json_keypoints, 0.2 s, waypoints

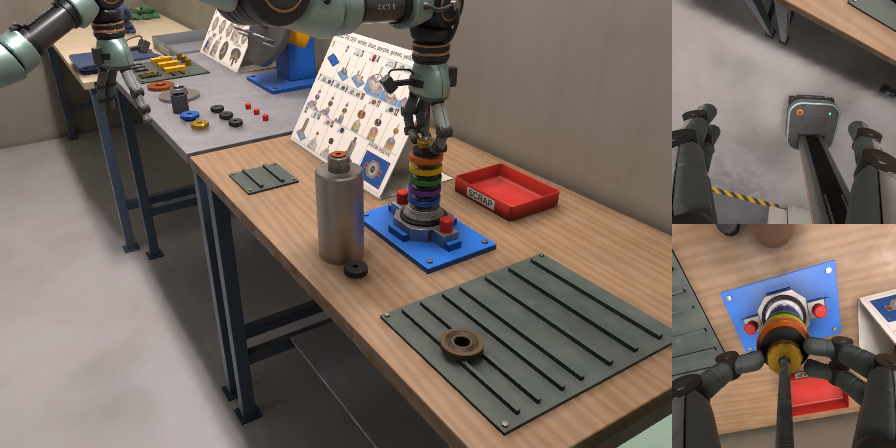R 660 -342 171, 0 0 -100, 53 85 0, 34, tips 0 -26 129, 12 25 131, -12 25 130. L 458 259 180, 0 0 -100, 0 -100 0, 126, tips 0 75 145, 12 -74 147, -12 -74 147. Base. Camera -168 -852 550, 66 58 -48, 64 -76 -3
{"right": {"points": [660.0, -341.4, 291.0, 645.5, -364.7, 171.1, 674.2, -318.6, 170.9], "thumb": [0.0, -26.2, 129.2], "index": [11.5, 25.1, 130.6], "middle": [-11.5, 25.3, 130.4]}, "left": {"points": [458.2, 259.5, 299.6, 457.9, 186.4, 179.7, 457.9, 332.5, 179.6], "thumb": [0.0, 75.1, 145.4], "index": [11.5, -74.1, 146.5], "middle": [-11.5, -74.1, 146.5]}, "base": [0.0, 0.0, 0.000]}

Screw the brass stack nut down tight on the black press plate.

{"right": {"points": [659.5, -340.8, 290.3, 647.5, -359.8, 170.4, 671.1, -322.5, 170.3], "thumb": [0.0, -21.2, 129.3], "index": [11.5, 20.1, 130.6], "middle": [-11.5, 20.3, 130.4]}, "left": {"points": [458.3, 259.0, 299.6, 458.2, 185.8, 179.7, 458.2, 331.9, 179.6]}}
